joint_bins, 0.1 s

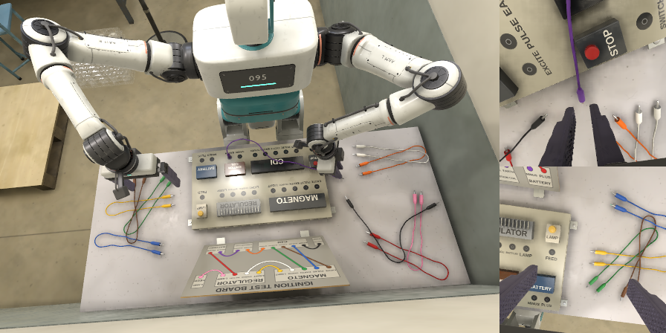R joints -17 128 23 113 -55 79 -147, 383 -333 259, 0 0 -100, 0 -100 0, 128. L joints 118 30 -138 134 81 -74 172, 326 257 65, 11 40 -91, -96 27 1, 21. Torso joints 337. Base. Camera 653 -1 1017, -37 -6 -93, 6 99 -9

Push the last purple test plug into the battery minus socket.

128 128 128 128 128 128 128 255 126 129 129 128 127 127 128 43 128 128 128 128
